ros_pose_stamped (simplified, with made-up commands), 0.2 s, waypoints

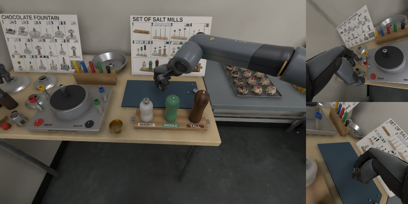R 605 -37 954, 1 0 -100, 88 48 1, 16, tips 16 30 124, 25 62 125, 6 63 125, -13 41 60. L 443 444 1106, 0 1 -100, -89 -46 0, 56, tips 17 -10 124, 27 -83 125, 6 -83 124, -13 -40 66. Base. Head 0 49. Camera 128 0 1390, 66 0 -75, 0 -100 0
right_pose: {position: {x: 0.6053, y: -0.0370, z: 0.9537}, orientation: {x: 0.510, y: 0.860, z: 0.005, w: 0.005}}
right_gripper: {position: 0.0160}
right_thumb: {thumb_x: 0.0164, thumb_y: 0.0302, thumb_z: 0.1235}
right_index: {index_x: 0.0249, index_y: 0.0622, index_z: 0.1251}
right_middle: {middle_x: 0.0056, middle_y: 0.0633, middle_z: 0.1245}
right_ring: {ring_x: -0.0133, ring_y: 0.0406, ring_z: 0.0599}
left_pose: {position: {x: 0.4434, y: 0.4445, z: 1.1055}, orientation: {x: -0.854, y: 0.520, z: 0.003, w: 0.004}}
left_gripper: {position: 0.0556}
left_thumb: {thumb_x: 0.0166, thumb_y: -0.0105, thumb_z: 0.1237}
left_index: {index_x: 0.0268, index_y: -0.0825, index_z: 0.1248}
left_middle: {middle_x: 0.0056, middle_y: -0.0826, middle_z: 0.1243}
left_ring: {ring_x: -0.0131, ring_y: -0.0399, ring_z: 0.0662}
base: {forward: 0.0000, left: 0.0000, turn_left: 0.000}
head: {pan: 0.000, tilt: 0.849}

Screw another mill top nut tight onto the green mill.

right_pose: {position: {x: 0.5807, y: -0.0448, z: 0.9964}, orientation: {x: 0.500, y: 0.866, z: 0.003, w: 0.005}}
right_gripper: {position: 0.0014}
right_thumb: {thumb_x: 0.0185, thumb_y: 0.0470, thumb_z: 0.1186}
right_index: {index_x: 0.0239, index_y: 0.0523, index_z: 0.1221}
right_middle: {middle_x: 0.0056, middle_y: 0.0560, middle_z: 0.1217}
right_ring: {ring_x: -0.0132, ring_y: 0.0406, ring_z: 0.0588}
left_pose: {position: {x: 0.4434, y: 0.4444, z: 1.1056}, orientation: {x: -0.854, y: 0.520, z: 0.003, w: 0.004}}
left_gripper: {position: 0.0558}
left_thumb: {thumb_x: 0.0166, thumb_y: -0.0101, thumb_z: 0.1237}
left_index: {index_x: 0.0272, index_y: -0.0820, index_z: 0.1247}
left_middle: {middle_x: 0.0056, middle_y: -0.0833, middle_z: 0.1244}
left_ring: {ring_x: -0.0133, ring_y: -0.0403, ring_z: 0.0657}
base: {forward: 0.0000, left: 0.0001, turn_left: 0.000}
